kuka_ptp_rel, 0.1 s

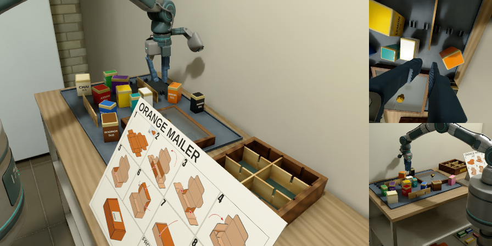R joints -28 64 56 -2 60 118, 680 334 121, 2 -3 -100, 100 2 2, 20. Torso joints 258. Base. Camera 295 -666 565, 38 77 -51, 91 -42 4

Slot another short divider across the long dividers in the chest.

PTP_REL {A1 -1.53, A2 2.03, A3 -4.24, A4 0.50, A5 2.57, A6 -0.48}
